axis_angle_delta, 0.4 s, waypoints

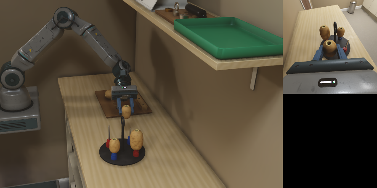R 527 -395 145, -10 -84 -53, -99 12 0, 41. Camera 181 -1719 875, 27 86 -43, 96 -28 4

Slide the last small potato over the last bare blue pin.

position: 0.8 -4.1 -1.7; rotation: -0.63 0.12 -0.77 8.9; gripper: 3.5
